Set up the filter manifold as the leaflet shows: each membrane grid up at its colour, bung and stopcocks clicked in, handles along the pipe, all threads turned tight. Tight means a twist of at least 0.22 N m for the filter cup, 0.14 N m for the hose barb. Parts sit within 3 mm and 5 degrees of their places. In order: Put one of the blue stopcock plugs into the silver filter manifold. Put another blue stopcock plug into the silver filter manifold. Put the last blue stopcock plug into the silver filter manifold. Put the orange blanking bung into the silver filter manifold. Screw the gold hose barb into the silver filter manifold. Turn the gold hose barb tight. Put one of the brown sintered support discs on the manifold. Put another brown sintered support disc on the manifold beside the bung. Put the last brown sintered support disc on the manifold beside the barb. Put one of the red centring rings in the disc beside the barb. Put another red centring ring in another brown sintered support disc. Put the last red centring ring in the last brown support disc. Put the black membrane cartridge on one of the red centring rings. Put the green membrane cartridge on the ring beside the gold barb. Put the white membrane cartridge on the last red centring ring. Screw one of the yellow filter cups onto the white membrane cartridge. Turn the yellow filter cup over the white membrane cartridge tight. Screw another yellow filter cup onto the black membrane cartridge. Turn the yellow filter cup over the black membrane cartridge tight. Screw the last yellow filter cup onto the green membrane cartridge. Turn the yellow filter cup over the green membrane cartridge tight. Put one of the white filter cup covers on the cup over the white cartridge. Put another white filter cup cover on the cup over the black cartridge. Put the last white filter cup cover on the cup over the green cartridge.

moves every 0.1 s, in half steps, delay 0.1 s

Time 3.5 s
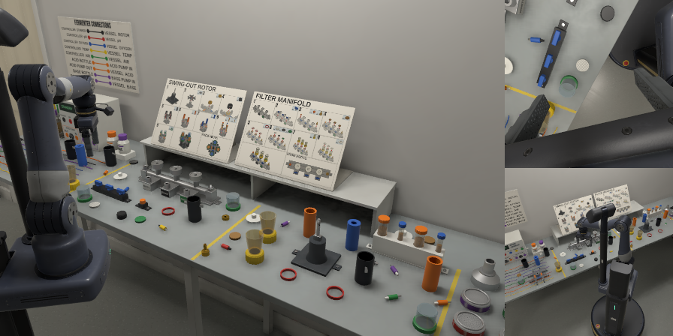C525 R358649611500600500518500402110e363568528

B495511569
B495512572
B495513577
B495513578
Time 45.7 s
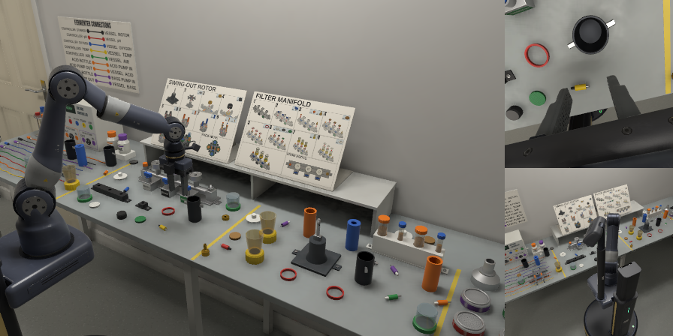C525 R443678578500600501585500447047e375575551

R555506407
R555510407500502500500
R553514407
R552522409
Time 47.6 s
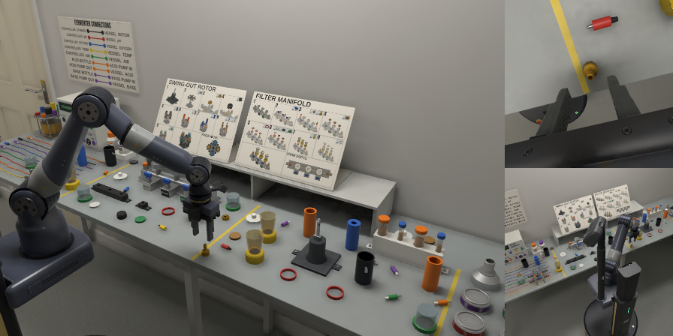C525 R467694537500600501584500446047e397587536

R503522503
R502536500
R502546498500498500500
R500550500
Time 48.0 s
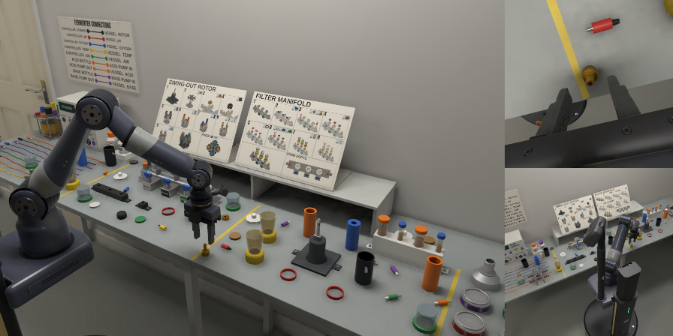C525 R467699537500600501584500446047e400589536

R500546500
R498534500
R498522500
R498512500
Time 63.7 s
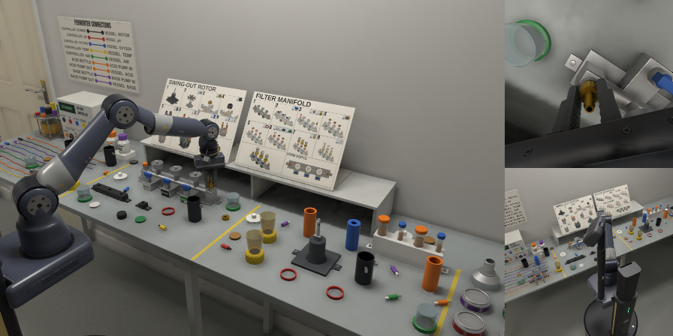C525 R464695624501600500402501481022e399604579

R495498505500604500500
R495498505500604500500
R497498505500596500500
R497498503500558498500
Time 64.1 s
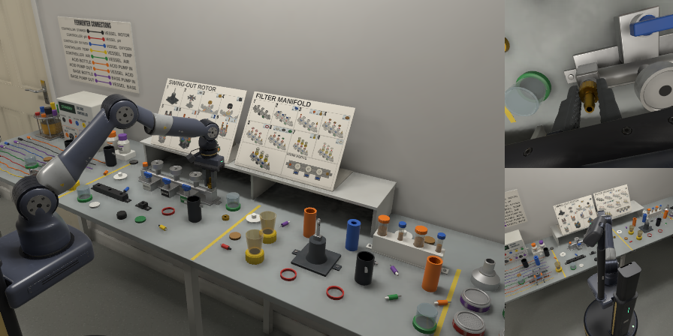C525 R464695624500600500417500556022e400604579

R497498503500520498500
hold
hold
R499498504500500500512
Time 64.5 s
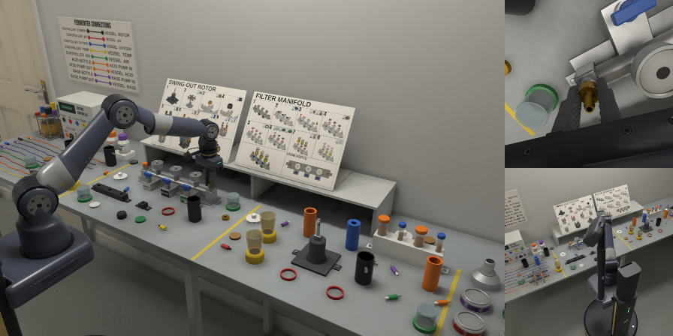C525 R463695624500600500428500569022e399604579

hold
hold
hold
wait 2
R498498498502494500500
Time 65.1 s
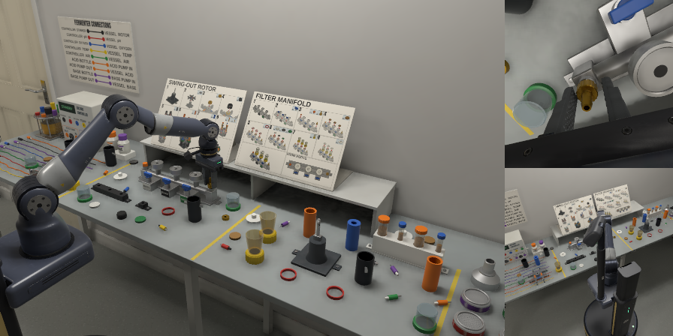C525 R464695625500600500428500569034e400604579

R498498498502458500500
R498498498500418500500
R498498500500400500500
R498498500500396500500
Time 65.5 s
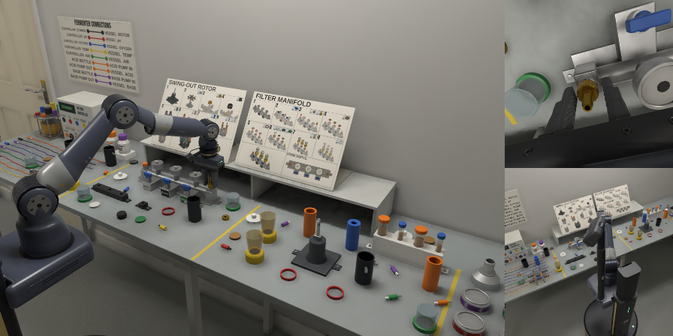C525 R463695624500600500410500543034e400604579

R498498498500396500500
R500498498502396500500
R500498498502398500500
R498498500500398500500
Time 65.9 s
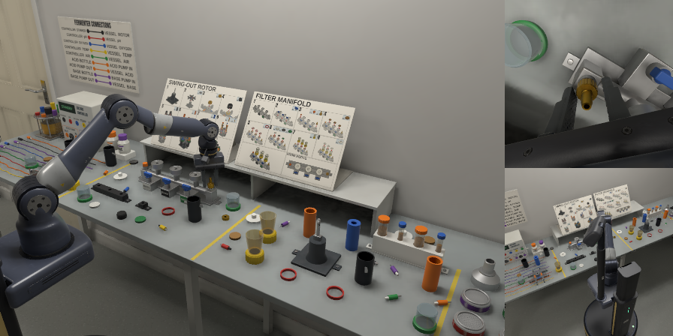C525 R463695625500600500406500466034e399604579

R498498500500396500500
R498498500500396500500
R498498498500398500500
R498498498500396500500
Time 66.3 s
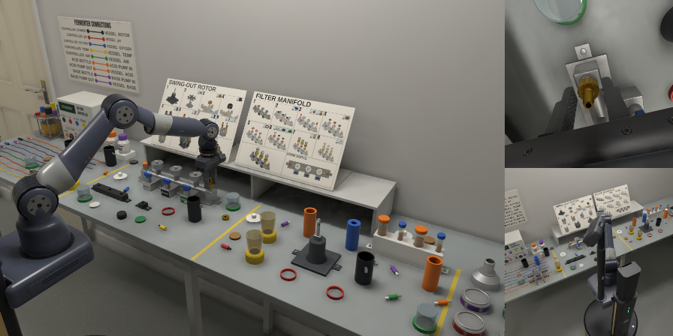C525 R463695625500600500457500410034e399604579

R500498498500398500500
R500498498500400500500
R498498498500398502500
R498498498500398502500
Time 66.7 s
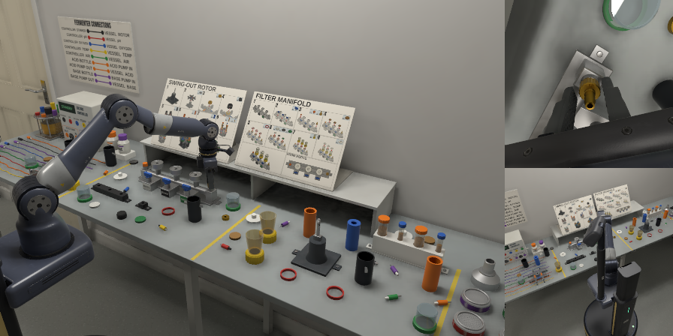C525 R464695625501600500534500406034e399604579

R498500500502398500500
R498500500502398500500
R498498498500398500500
R498498498500398500500
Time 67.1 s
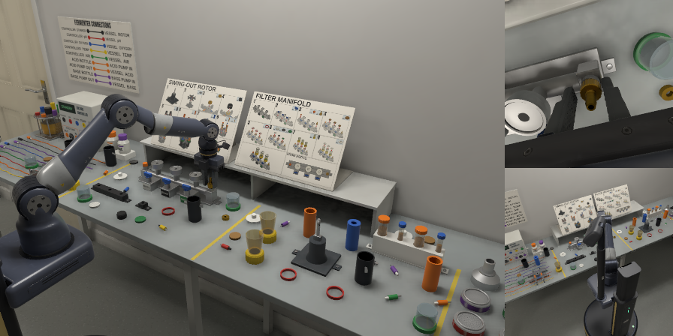C525 R463695625500600501590501457034e400604579

R498498498500398500500
R498498498500396500500
R498498500500398500500
R500498500500404500500
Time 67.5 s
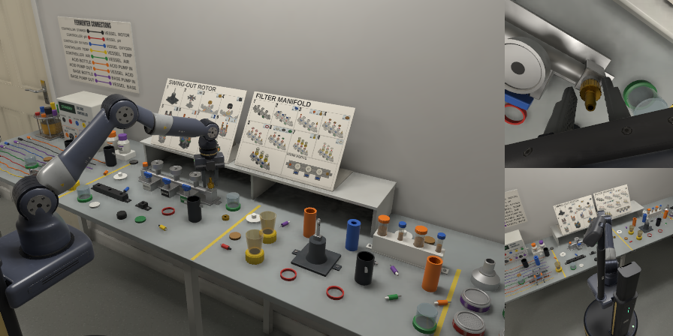C525 R463695624500600500594500533034e400604579

R500498498500442500500
R498498498500480500500
hold
R498498500500500500481
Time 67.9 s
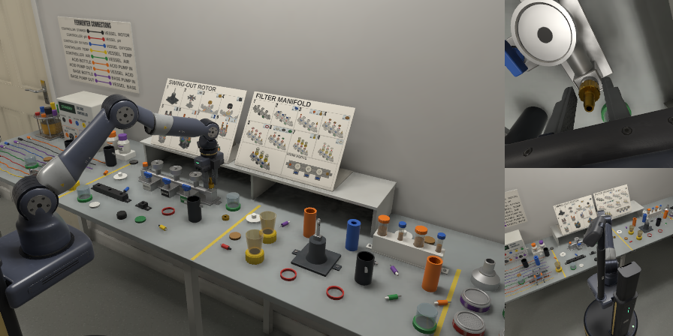C525 R464695625500600500569500572034e400604579

hold
R498500498
hold
hold
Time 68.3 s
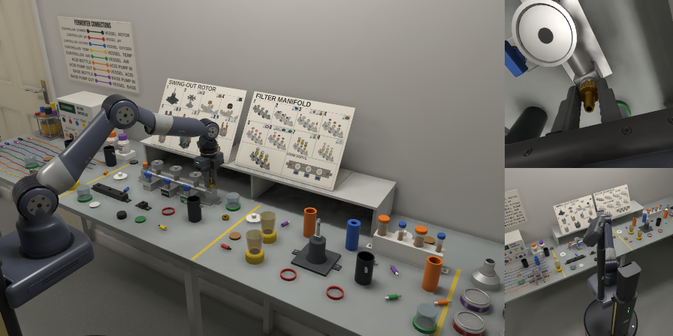C525 R463695625500600500569500572023e400604579

hold
R498500498500508500490
R498500498500544500500
R498500498500582498500
R498500498500600498500
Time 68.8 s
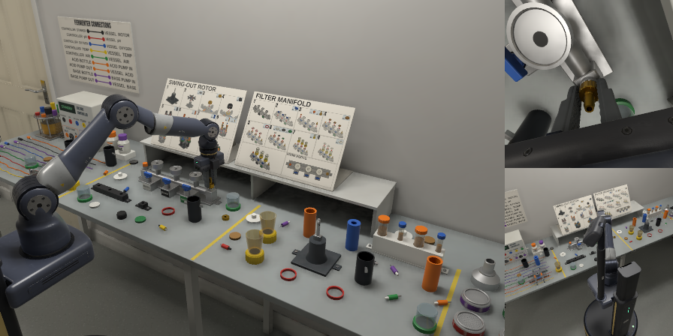C525 R464695625500600500579500561022e400604579

R497500497500604500500
R497500497500604500500
R497500497500602500500
R495500497500604500500
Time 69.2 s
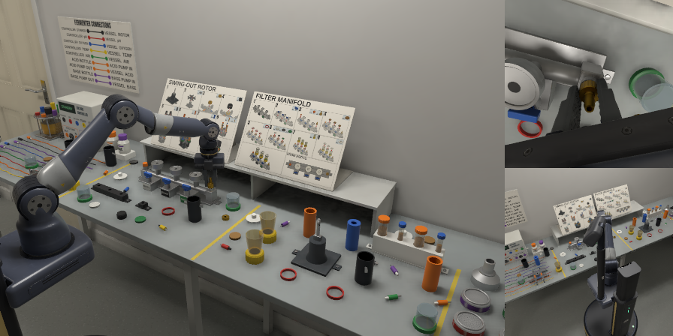C525 R464695625500600501599500489022e400604579

R495500497500604500500
R495500497500604500500
R493500496500602500500
R493500496500604500500
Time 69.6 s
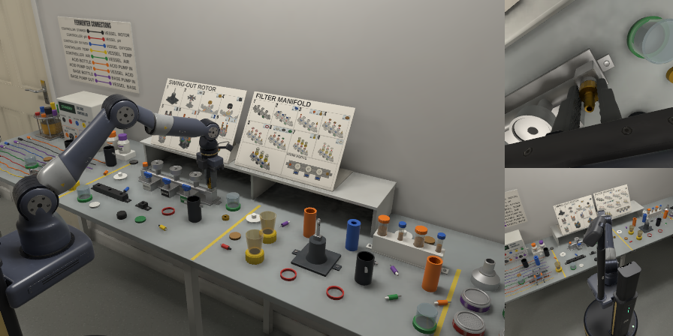C525 R464695625500600501563501422022e400604579

R492500498500602502500
R492500498500602502500
R492500500500604502500
R492500500500602502500
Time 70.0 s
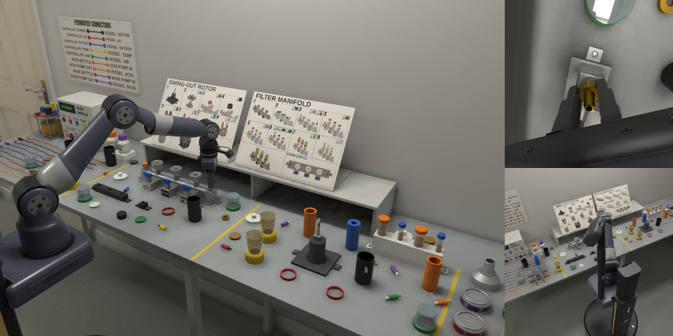C525 R464695624501600501489501401022e400604579

R492500500500604500500
R491500502500604500500
R491500502500602502500
R493500503500602500500
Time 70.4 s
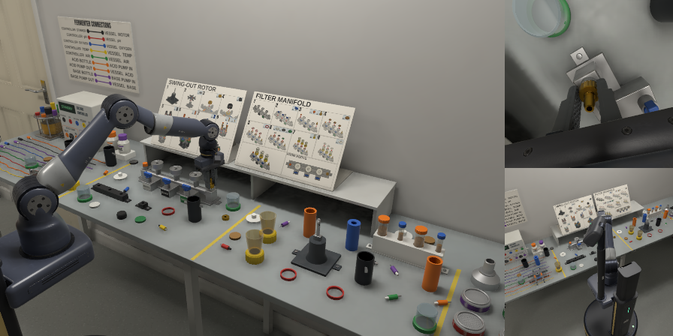C525 R464695624501600500421501438022e399604579

R493500503500604500500
R495500505500602500500
R495500505500602500500
R495500505502602500500
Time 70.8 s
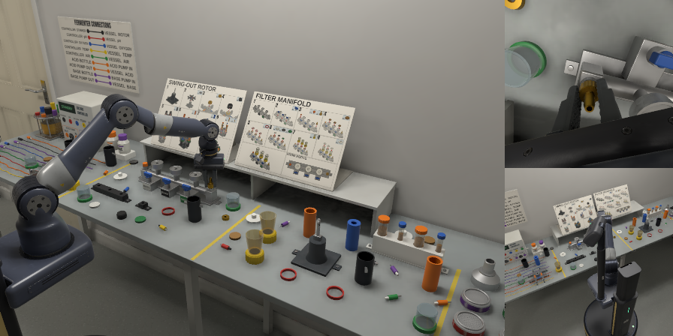C525 R464695624500600500401500512022e400604579

R497498503500596500500
R497498503500560500500
hold
hold
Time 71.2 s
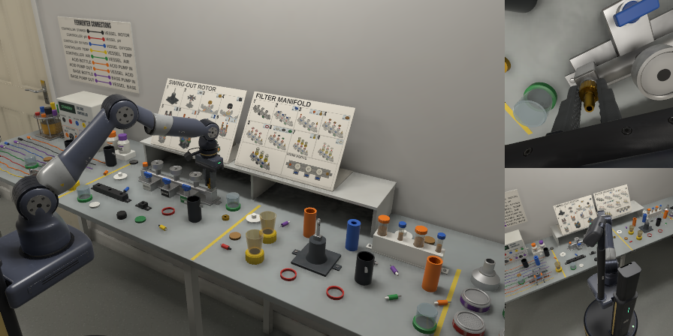C525 R464695624500600500427500569022e400604579

hold
R497498503502500498512
hold
hold
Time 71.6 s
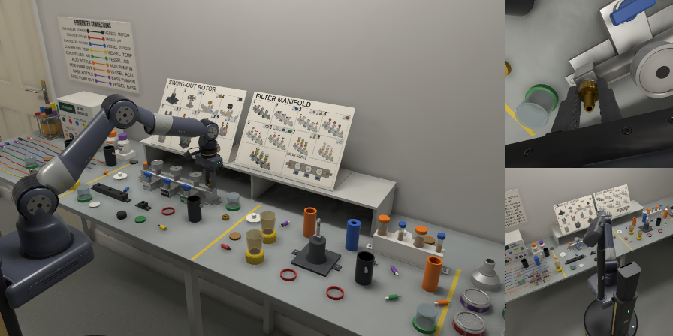C525 R463695624500600500429500570028e399604579

R500498500500500500500
hold
hold
R498498498500476500500
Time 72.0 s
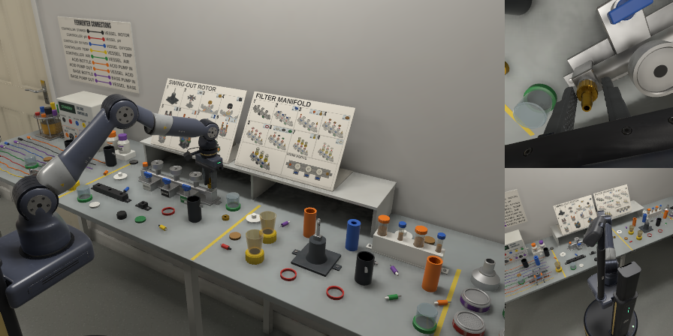C525 R463695625500600500429500570034e399604579

R498498498500434500500
R500498500500406500500
R500498500500398500500
R498498498500398500500
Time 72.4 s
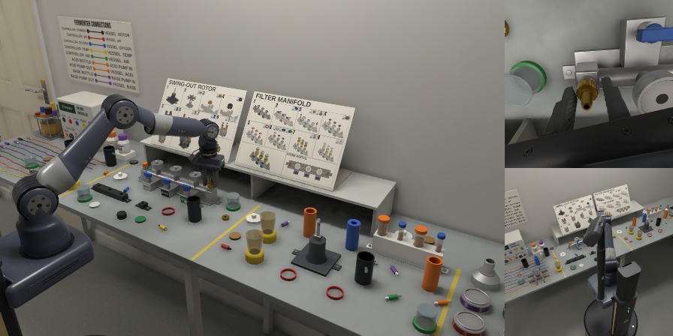C525 R464695625500600500403500525034e399604579

R498498498502398500500
R498498498502396500500
R498498498500398500500
R498498500500398500500
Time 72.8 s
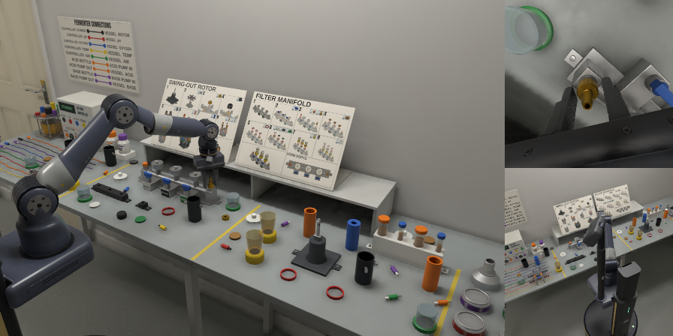C525 R463695625500600501414501449034e399604579

R498498500500398500500
R500498498500398500500
R500498498500398500500
R498498498500396500500
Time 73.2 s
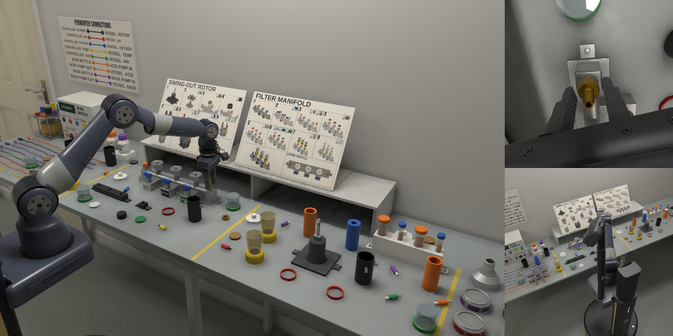C525 R464695625501600501475501403034e399604579

R498498498500398500500
R498498500500398500500
R498498500500398502500
R498498498500398502500
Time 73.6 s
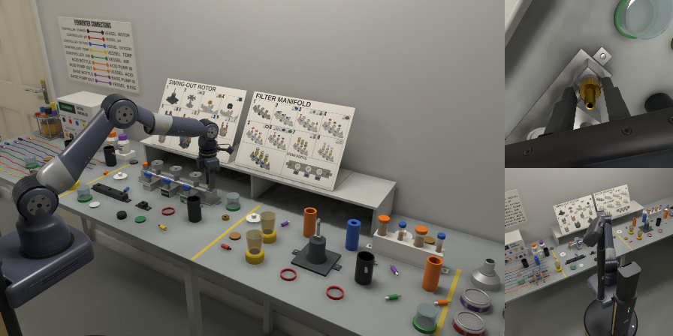C525 R463695625500600501551500414034e399604579

R498500498500398500500
R498500498500396500500
R498498500500398500500
R500498498500422500500
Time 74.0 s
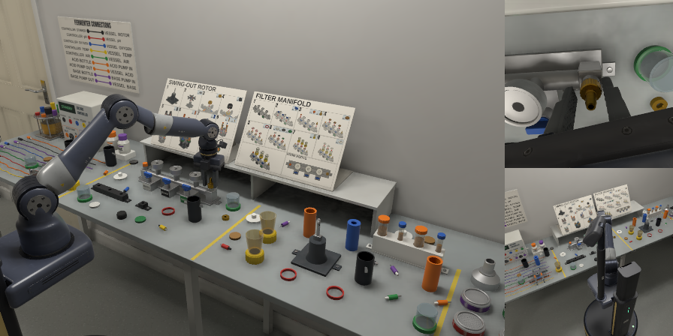C525 R463695625500600500597500475034e400604579

R498498498500464500500
hold
hold
R498498500500500500481
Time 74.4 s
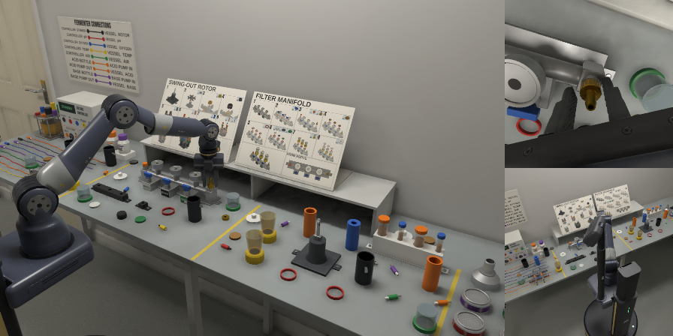C525 R463695625500600500600500501034e400604579

hold
hold
hold
hold
hold
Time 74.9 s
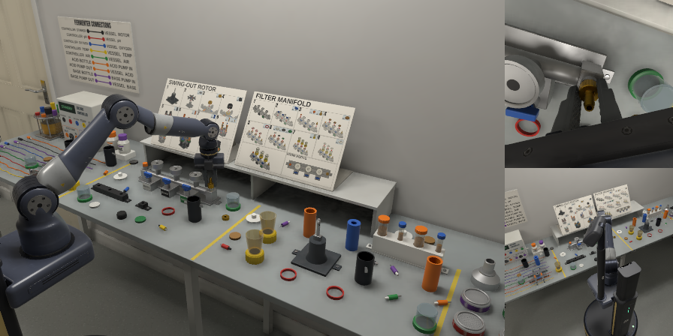C525 R464695625500600500600500501022e400604579

R497498497502500500490
R497500497
R496500499500524500500
R496500499500568500500
R494500499500598500500
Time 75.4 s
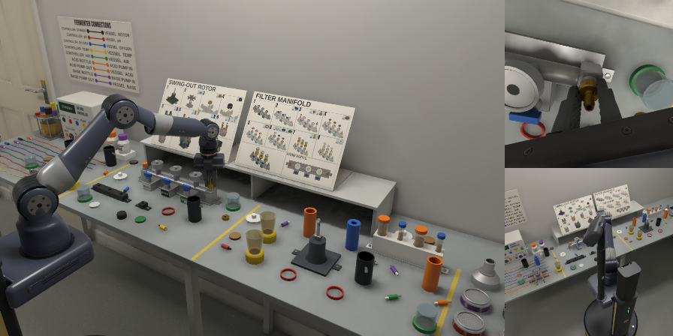C525 R464695625500600500599500488022e400604579

R494500499500608500500
R494500499500608500500
R494500499500608500500
R494500499500608500500
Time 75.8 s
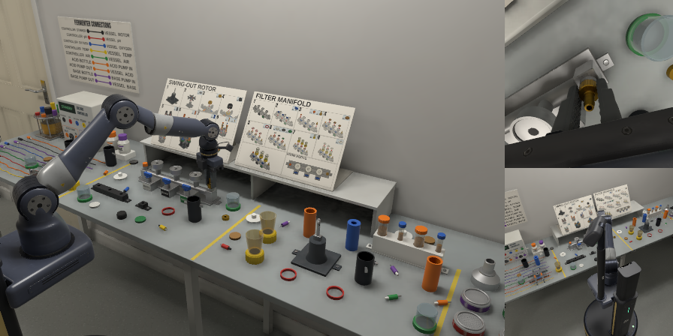C525 R464695625500600501560500420022e400604579

R494500499500608500500
R494500499500610500500
R494500501500610500500
R494498501500608500500
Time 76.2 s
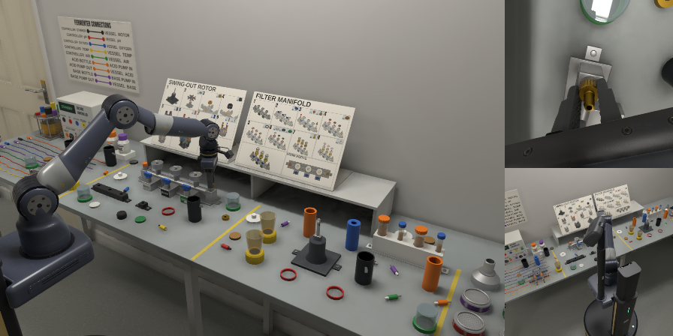C525 R464695624500600501483501401022e400604579

R494498501500608500500
R494498501500608500500
R494498501500608500500
R494498501500608500500
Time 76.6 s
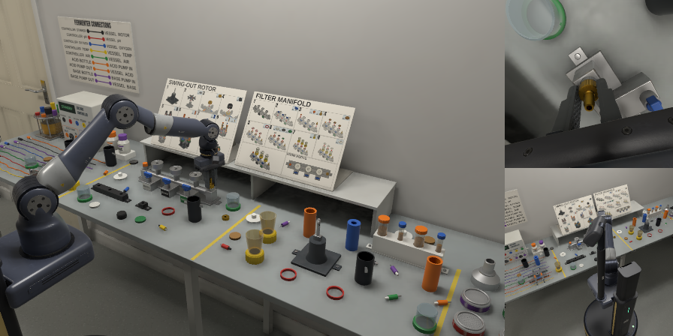C525 R464695624500600501417501444022e400604579

R493498503500610500500
R495498503500606500500
R495498503500606500500
R495498503500584500500
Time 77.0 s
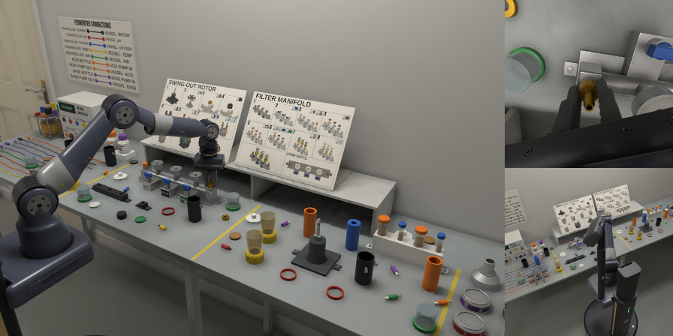C525 R464695624500600500402500522022e400604579

R495498503500542500500
R496498501
hold
R496498501500506500500
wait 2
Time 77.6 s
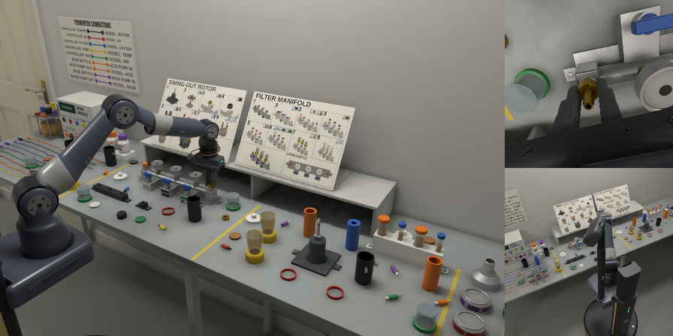C525 R464695624500600500412500547023e400604579

R496498499500504500515
hold
R496498499
hold
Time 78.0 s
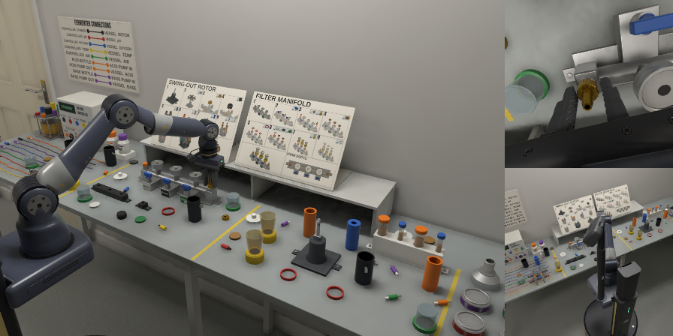C525 R464695625500600500412500548036e399604579

hold
hold
R500484498
R500470498
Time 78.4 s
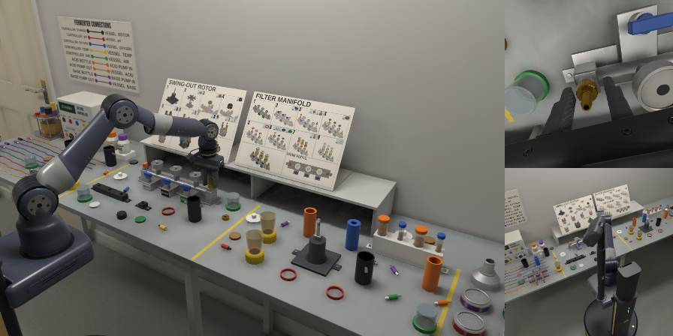C525 R463695625500600500412500548038e399604579

R498450498
R499438496500496500500
R507442479500474500500
R517458459500448500525
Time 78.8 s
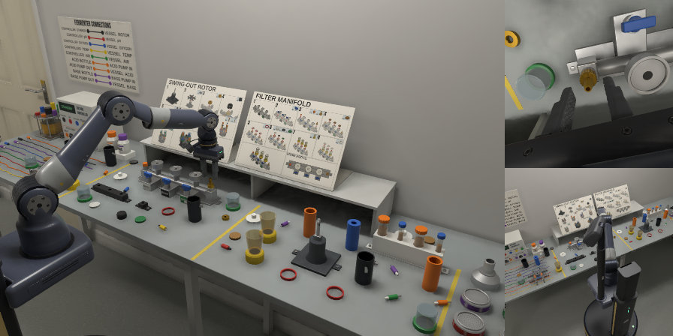C525 R464684624501600500411501545038e397601577

R522474445500434502500
R522484443500428502500
R522490443500426500500
R520494443500426500500
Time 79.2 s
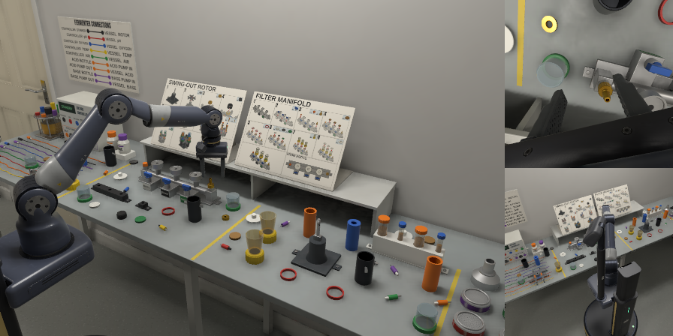C525 R469678613500600500400500496063e398597572

R521494441500426500500
R523496441500426500500
R522496443500426500500
R522498443500426500500
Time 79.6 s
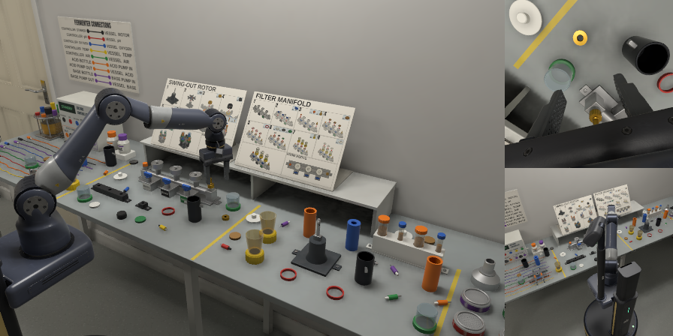C525 R474678600501600500418501443063e399596565

R522498443500428500500
R522500443500428500500
R522502443500426500500
R522502443500424500500
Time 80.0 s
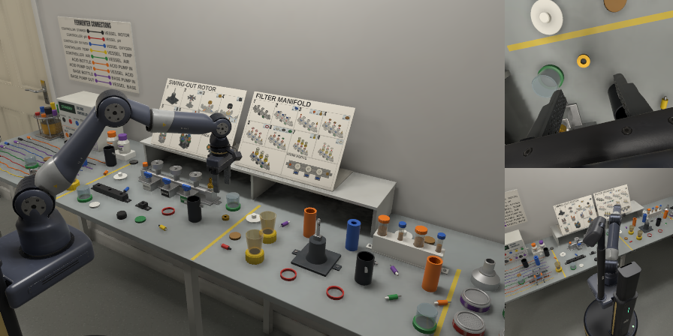C525 R479678587500600501461501408063e402595560

R520506443500426500500
R520510443500428500500
R522516443500426500500
R522524443498426500500
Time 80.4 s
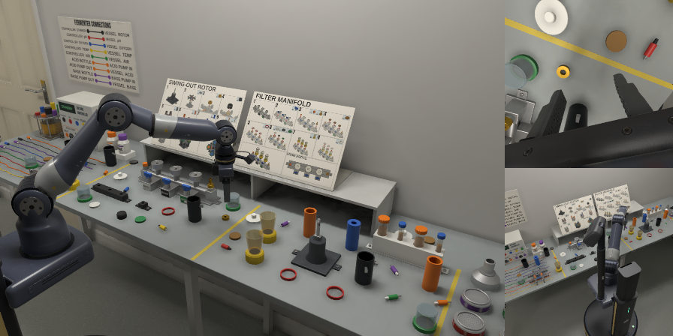C525 R484680575500600501517501401063e405597554

R522542445498428500500
R520558447500430500500
R515572458500444500500
R510574473500464500500
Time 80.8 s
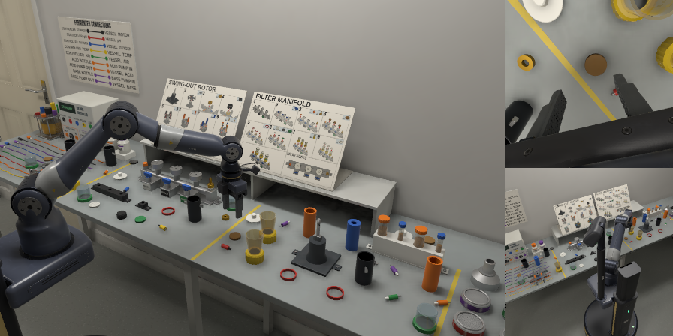C525 R489691563500600501565501424063e410601549

R503560486500480500500
R499536494500494498500
R498516498
R498504500
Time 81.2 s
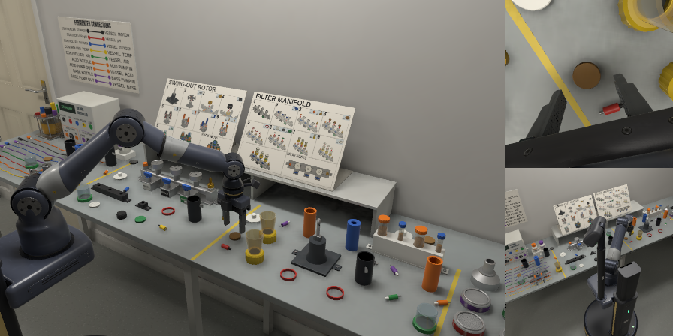C525 R490702560500600501574500433063e414607548

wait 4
R498498502
hold
hold
hold
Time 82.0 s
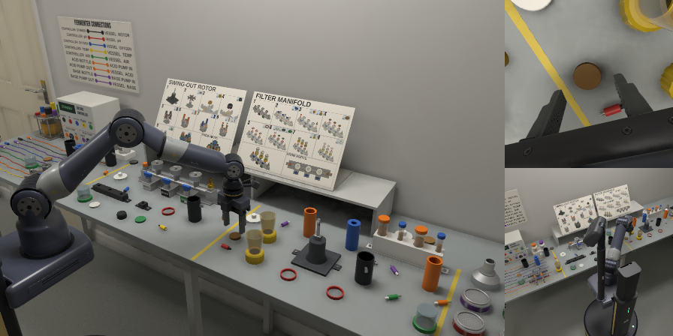C525 R490702561500600501574500432063e414607548

R498506502
R500516502
R499526504
R499530504
R498526502
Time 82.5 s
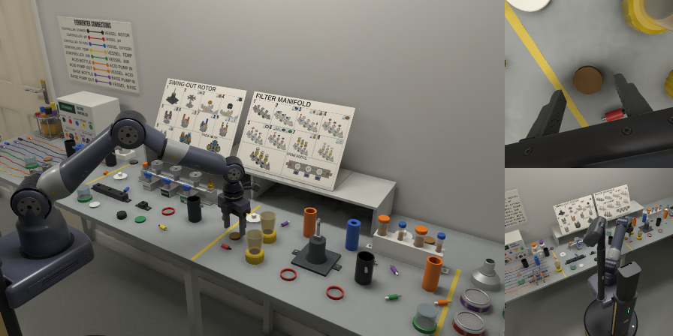C525 R490706561500600501574500432063e415608549

R498518500
R498508500
hold
hold
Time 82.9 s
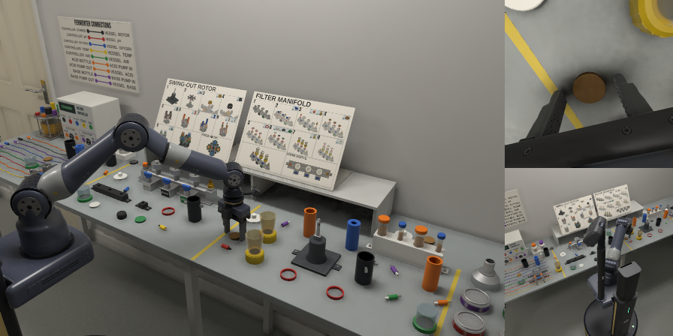C525 R490710561500600501574500432063e417611549

R498498500500500500467
hold
hold
hold
